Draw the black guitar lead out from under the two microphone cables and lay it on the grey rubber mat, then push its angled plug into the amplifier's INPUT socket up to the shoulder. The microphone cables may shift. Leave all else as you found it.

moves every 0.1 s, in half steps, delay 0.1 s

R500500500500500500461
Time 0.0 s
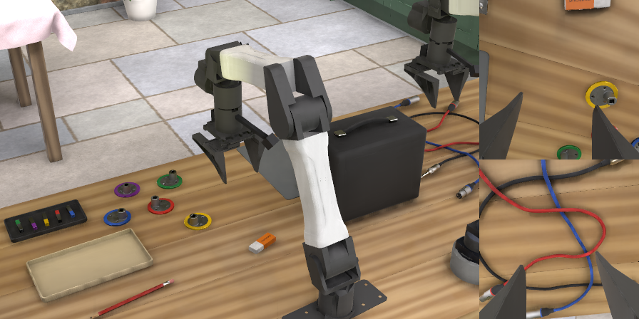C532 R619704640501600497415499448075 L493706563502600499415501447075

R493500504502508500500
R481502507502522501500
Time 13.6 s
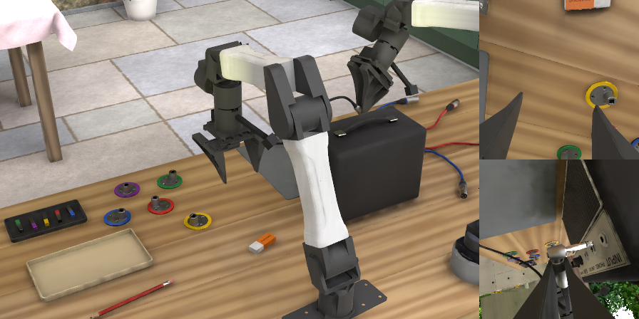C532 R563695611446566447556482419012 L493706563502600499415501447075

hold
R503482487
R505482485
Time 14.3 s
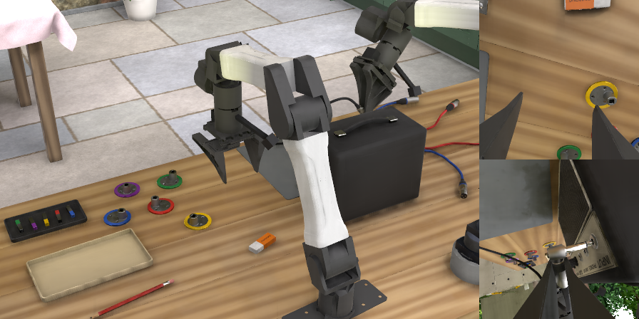C532 R564695609446566447556481420012 L493706563502600499415501447075

R516482457487498497500
R524478445482498494500
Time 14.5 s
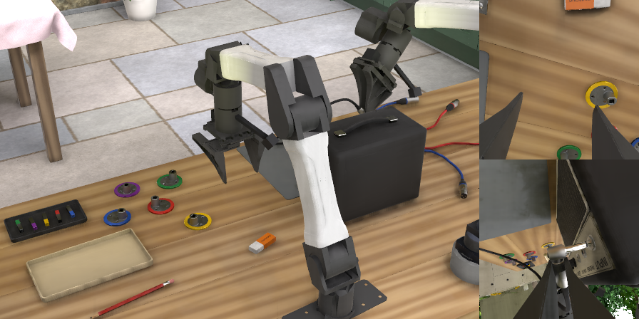C532 R565695608447565446556479420012 L493706563502600499415501447075

R528476436479498491500
R536472417472498486500
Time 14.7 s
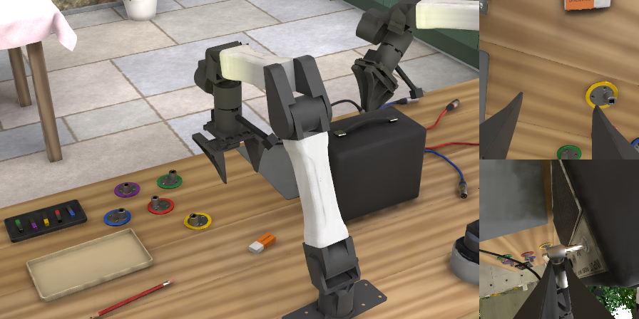C532 R565695607448565445557479420012 L493706563502600499415501447075

R543468403464498480500
R551462387457498473500
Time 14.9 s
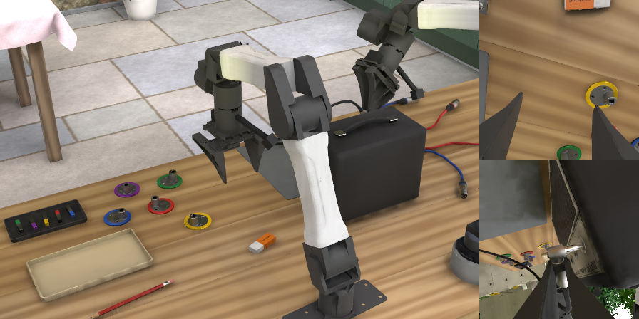C532 R566695605448565445557478421012 L493706563502600499415501447075

R559456379449500469500
R569450366442500465500
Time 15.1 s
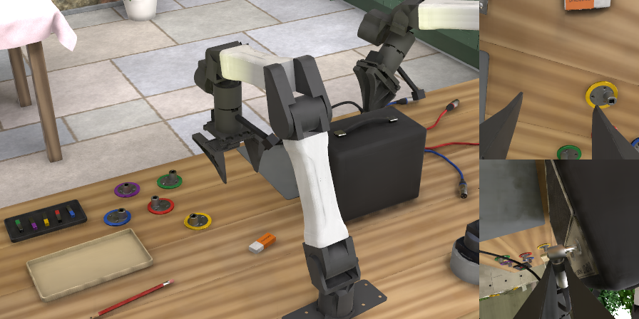C532 R566695604448565445557478421012 L493706563502600499415501447075

R573448359437500462500
R576444354435500460500
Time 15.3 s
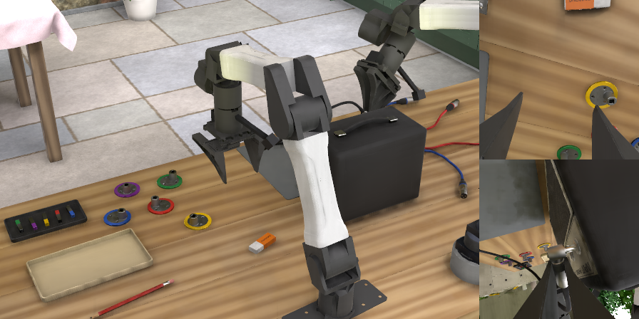C532 R567695604448565445557478421012 L493706563502600499415501447075

R576444352434500458500
hold
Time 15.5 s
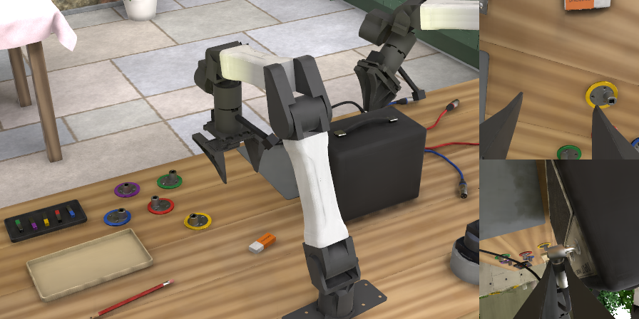C532 R567695604448565445557478421012 L493706563502600499415501447075

hold
R554456392452500472500
R533468430472500486500
R516478465489500496500
R502486493501500504510
R501486498503500503507
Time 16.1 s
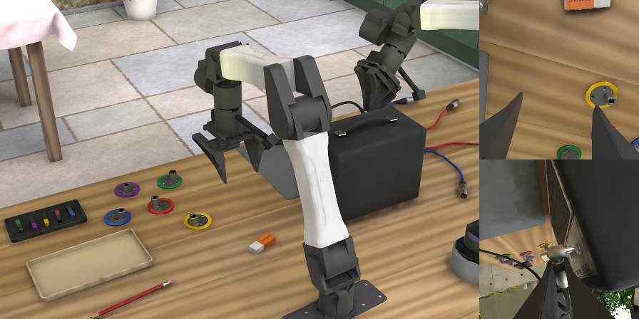C532 R566695605447565446557480420012 L493706563502600499415501447075

R505486495500500502500
hold
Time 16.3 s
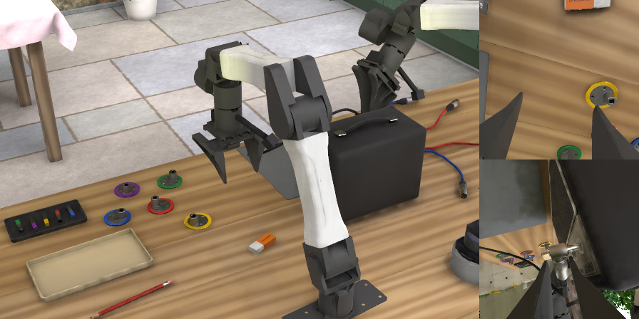C532 R565695605446565447557482420019 L493706563502600499415501447075

hold
R514480499
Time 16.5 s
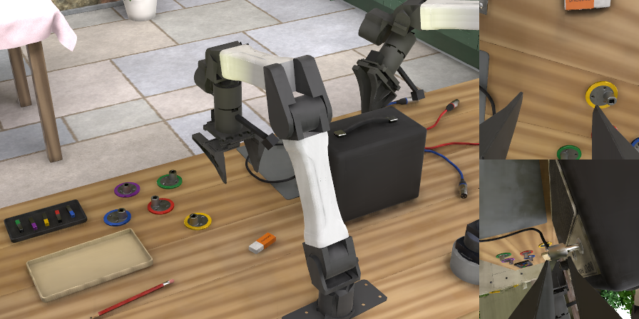C532 R565695606446565447557482420019 L493706563502600499415501447075

R521474509
R519468518502500501500
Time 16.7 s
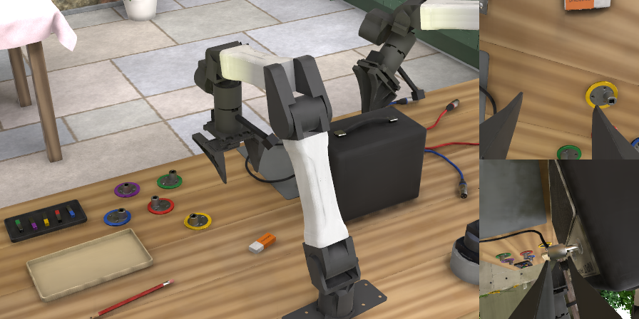C532 R566695606446565447556481420019 L493706563502600499415501447075

R512472526503504503500
R499488529508510506500
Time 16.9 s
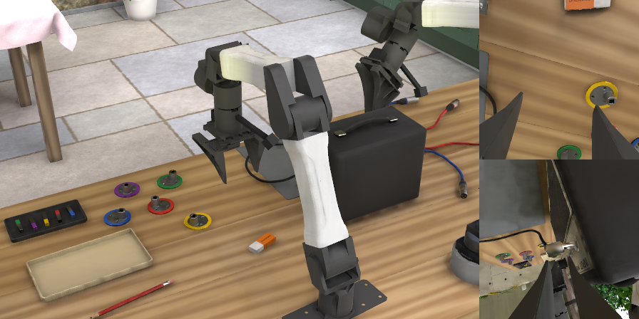C532 R567694607447566447557481420019 L493706563502600499415501447075

R486506526510516508480
R484518518510514508500
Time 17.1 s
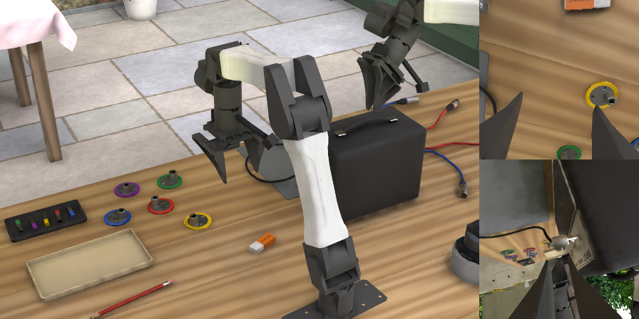C532 R568692609445566448556483419019 L493706563502600499415501447075

R490520511508512506500
R495518495
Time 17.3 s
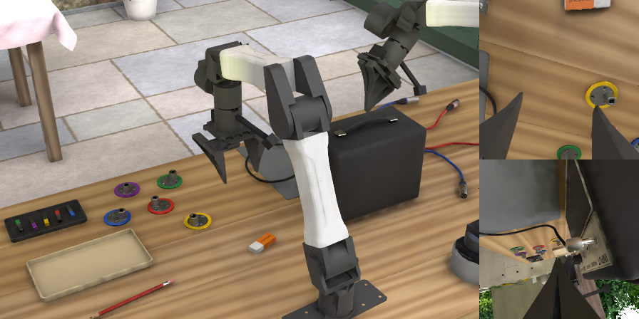C532 R566694611441566453552487415000 L493706563502600499415501447075

R498512484
R501502479503500503500
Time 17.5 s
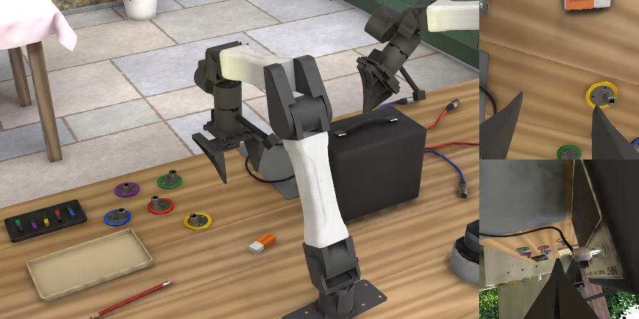C532 R565697612438565456549488413000 L493706563502600499415501447075

R506494482
R505492488
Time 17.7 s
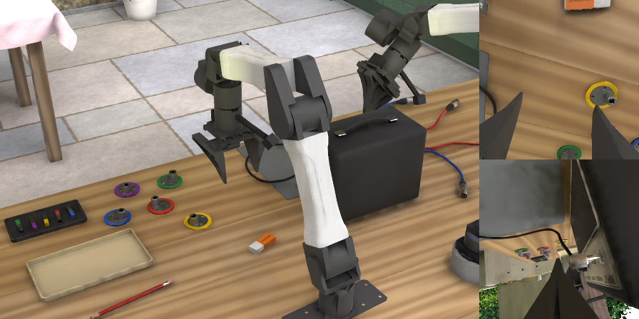C532 R565699610438565456549489413000 L493706563502600499415501447075

hold
hold
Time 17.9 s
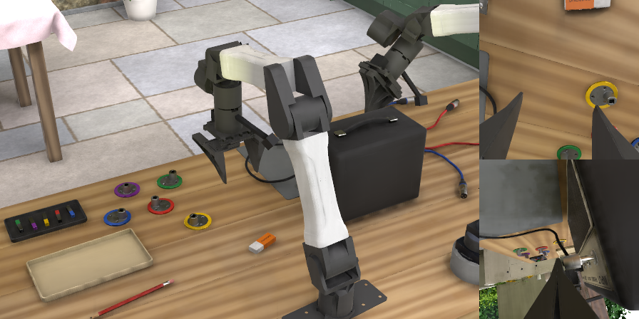C532 R565698609438565457549489413000 L493706563502600499415501447075

hold
R513496470493498496500
R527500442483496490500
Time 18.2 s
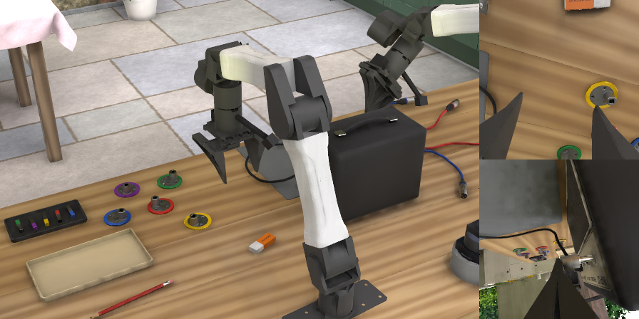C532 R565698609438565456549489413000 L493706563502600499415501447075

R545500411469494481500
R559498377450492471500
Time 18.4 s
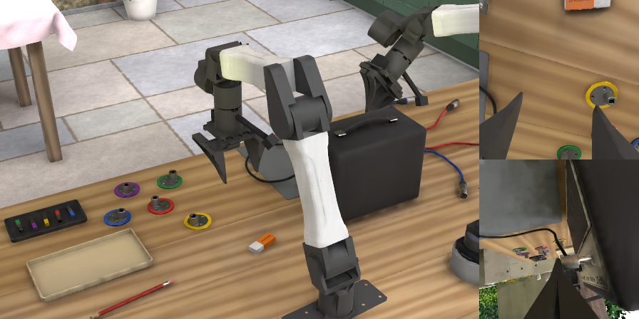C532 R566698608437565457549490414000 L493706563502600499415501447075

R576490346435490460500
R594482317420488451500
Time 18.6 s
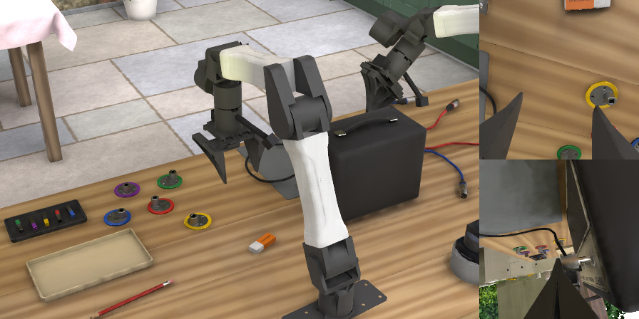C532 R566699607438565456549489414000 L493706563502600499415501447075

R608470291408488444500
R618460272399488438500
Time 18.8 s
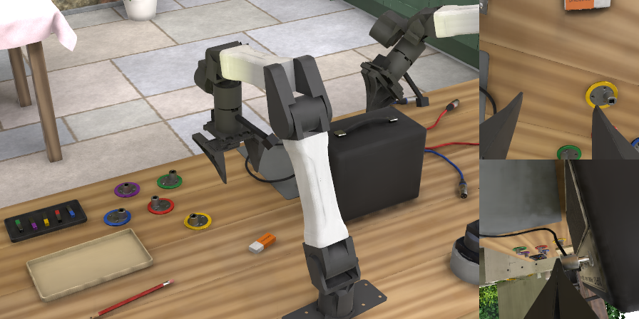C532 R567699606438565455550487414000 L493706563502600499415501447075

R623450265392490433500
R631442250384488427500
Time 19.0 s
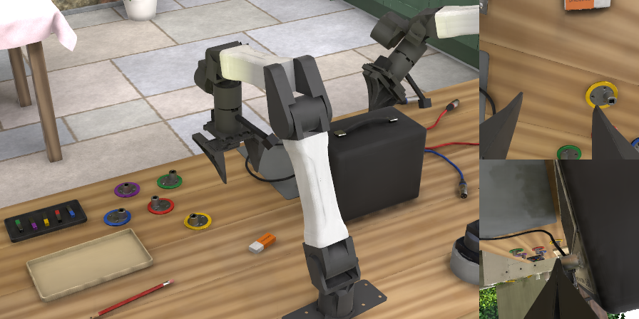C532 R568699604439565454550485415000 L493706563502600499415501447075

R633440248381488426500
R635438248
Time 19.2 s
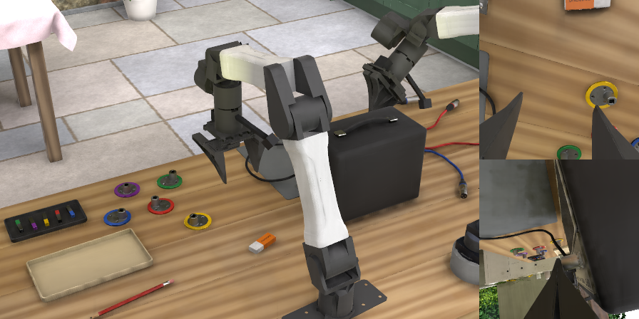C532 R568699604439565454550485415000 L493706563502600499415501447075

R635438248
hold
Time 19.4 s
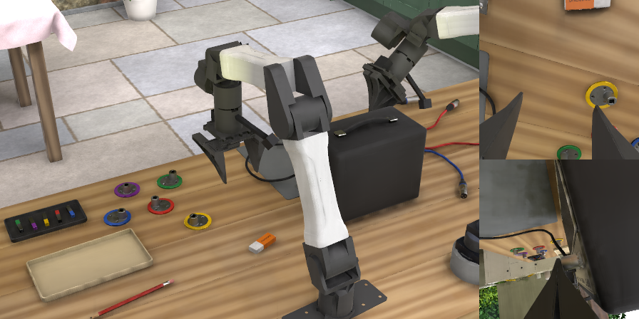C532 R568699604439565454550485415000 L493706563502600499415501447075

hold
R622442271391490432500
R608446297406492440500
R588452335425494452500
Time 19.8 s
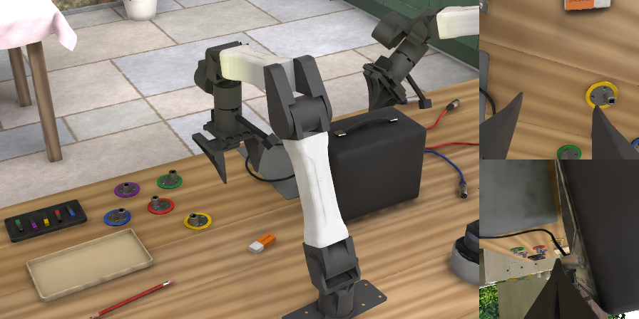C532 R568699604439565454550486414000 L493706563502600499415501447075

R565462375445496466500
R542470416464496480500
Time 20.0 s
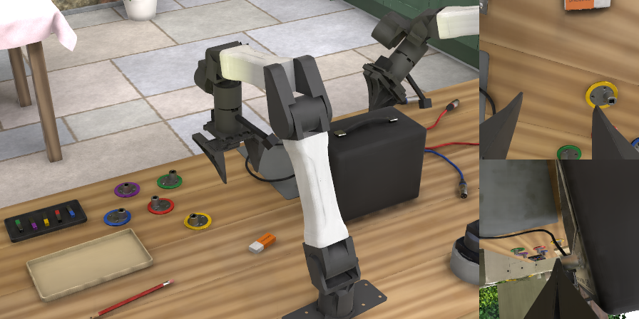C532 R568699605439565455549487414000 L493706563502600499415501447075

R520478454482498492500
R507484476491498498500
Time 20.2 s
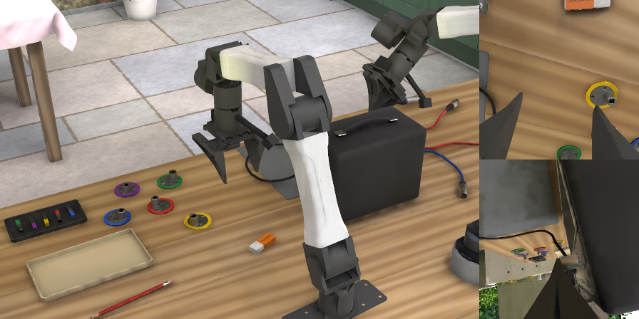C532 R568699605438566457549489413000 L493706563502600499415501447075

R500486498499500502500
R499486531500500500500
R500484570
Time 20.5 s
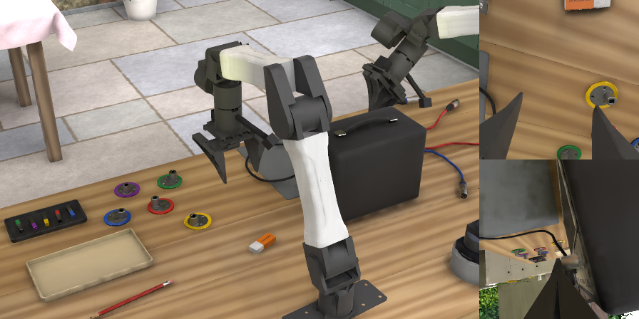C532 R567698607437566458548490413000 L493706563502600499415501447075

R510480592502500500500
R529480596502502500538
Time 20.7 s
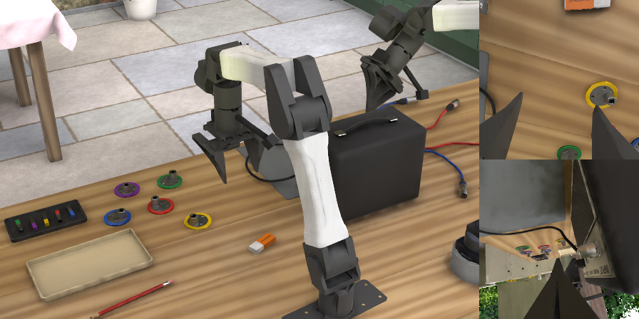C532 R566696612438566459549491413000 L493706563502600499415501447075

R547478585502500500500
R556476577502500501540
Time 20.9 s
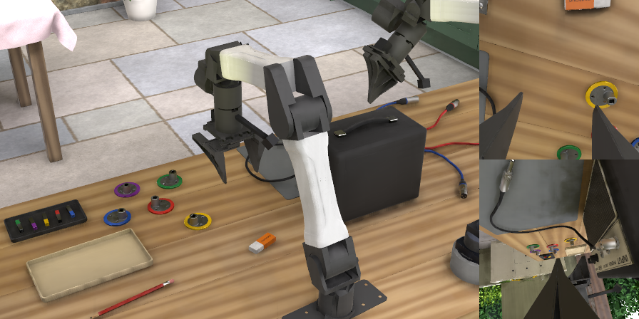C532 R570693624437567461548493412008 L493706563502600499415501447075

R548476556503498503540
R536478539503498505535
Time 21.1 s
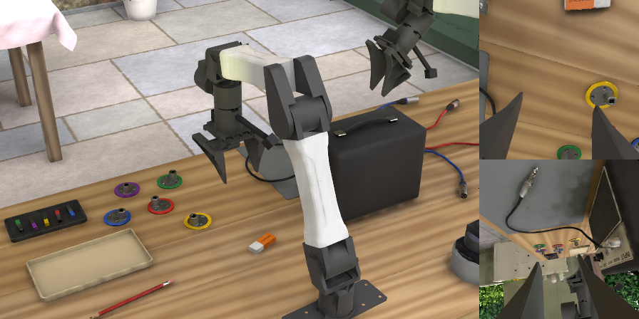C532 R574691630437568462548494412040 L493706563502600499415501447075

R520486522
hold
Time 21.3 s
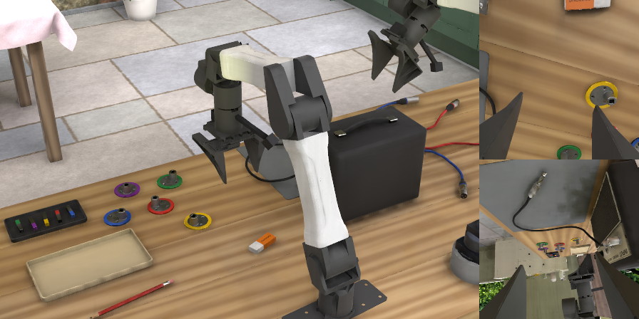C532 R579688634436567463548497413075 L493706563502600499415501448075

R501500504
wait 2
R499502502 L501502522504504501460
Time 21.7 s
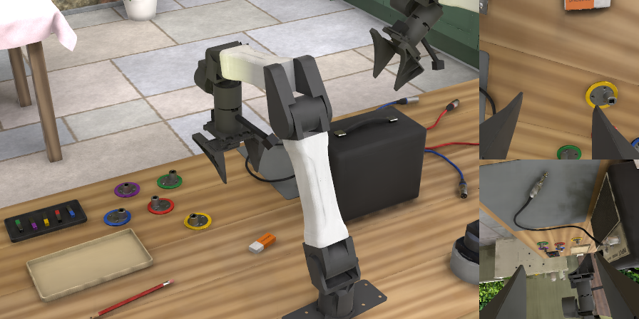C532 R579688635436567463548498412075 L493706563502600499415501447075

L503506547509510502460
L505516581514516505468
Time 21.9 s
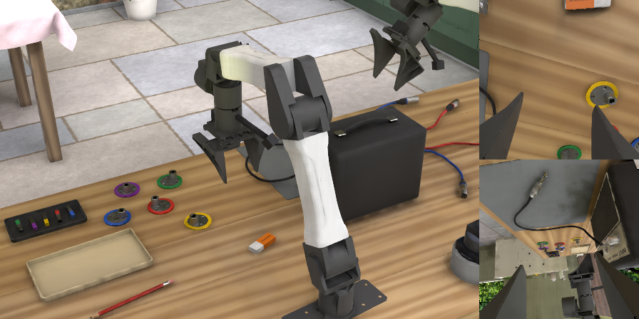C532 R580688635436567463548498412075 L494706564502600500414501448064

L511526606518522506500
L513534616520524506500
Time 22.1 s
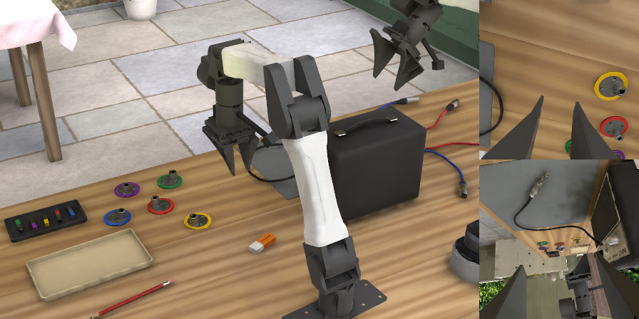C532 R579688635436567463548498412075 L494706570500600504412502452032

L511536613520524506500
L510542611520524507500
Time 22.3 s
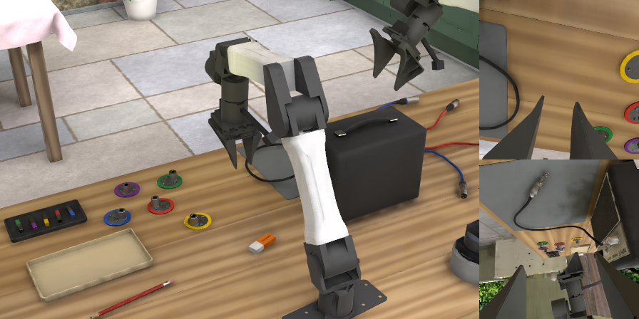C532 R579688635436567463548498412075 L495709581498599510409502459032

L512546608520524507500
L514548600518522508500
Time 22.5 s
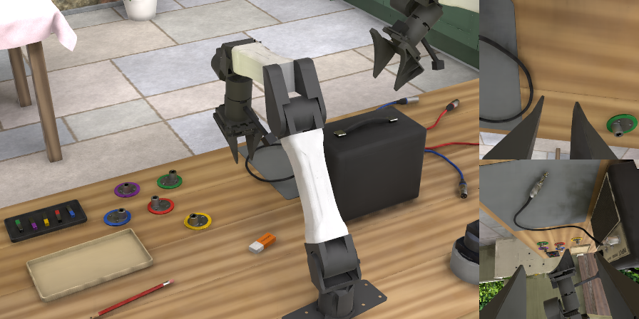C532 R579688635436567463548498412075 L495712589497599515407502464032

L514548585516518506500
L513540563512514505500
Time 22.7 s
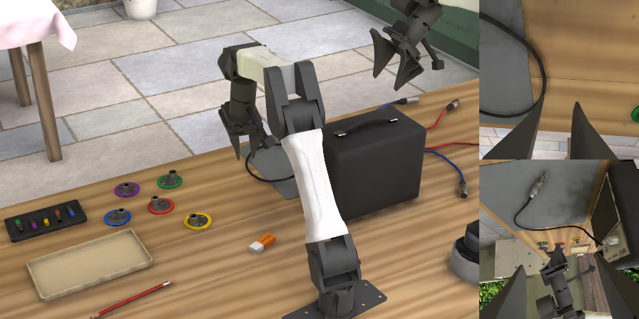C532 R579688635436567463548498412075 L496717601495597523404501473032

L508530543507510504500
L504516526
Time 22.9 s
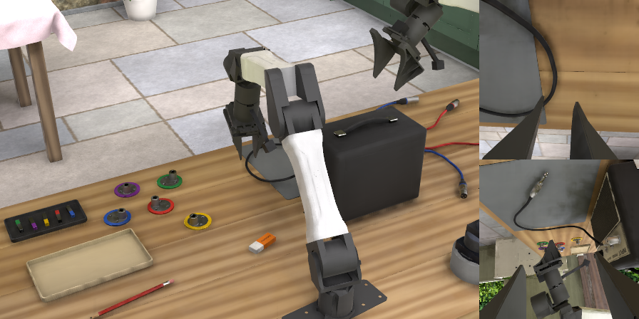C532 R579688635436567463548498412075 L497721607494596527403500477032

L502510516
hold
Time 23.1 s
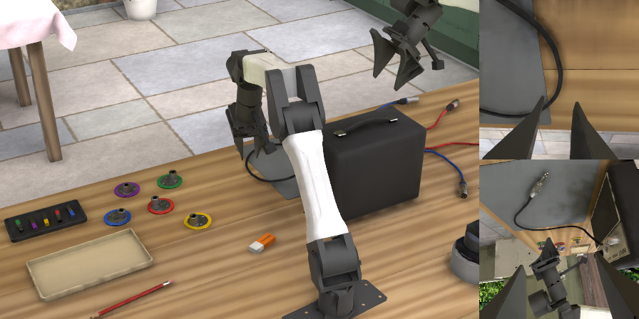C532 R579688635436567463548498412075 L498722608494596528402500478032

hold
L498520511500504500493
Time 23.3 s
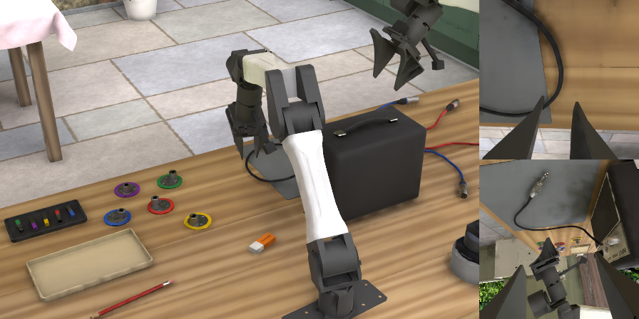C532 R579688635436567463548498412075 L498722609494596528402500478032

L497532515
L500538516
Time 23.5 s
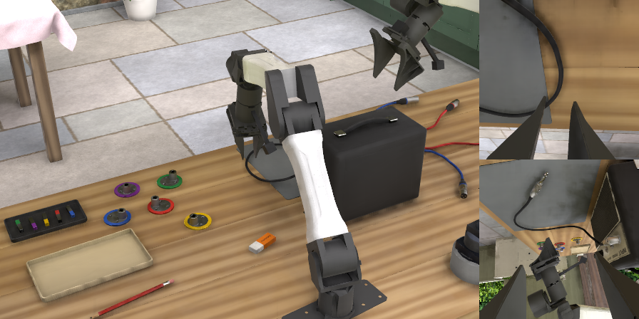C532 R579688635436567463548498412075 L497722609494596528402500478025

L498534517
L499532513
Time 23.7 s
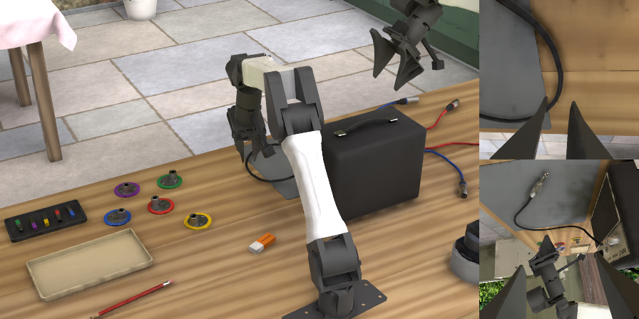C532 R579688635436567463548498412075 L497725610494596528402500479025

L500532508
L501532506
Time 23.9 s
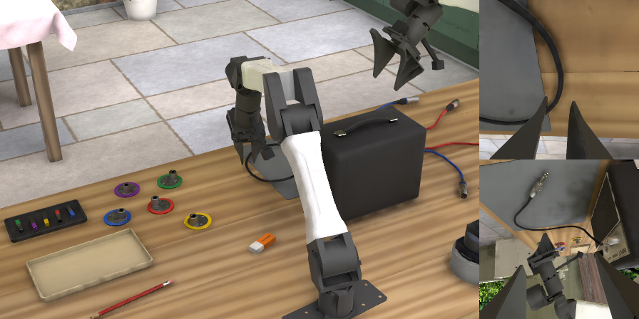C532 R579688635436567463548498412075 L497727611494596529402500479025

L504534501496502499500
L505536497493502498500
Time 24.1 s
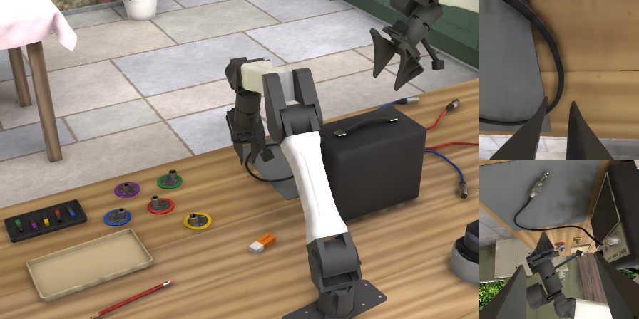C532 R579688635436567463548498412075 L497728612493595530402500479025

L505534495493502498500
L505530495
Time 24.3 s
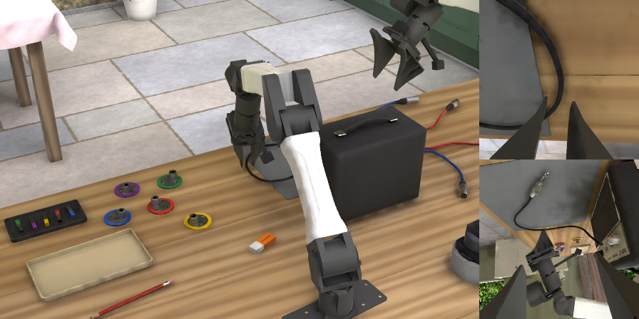C532 R579688635436567463548498412075 L497730612494596529402500479025

L505524495496502499500
L505524495
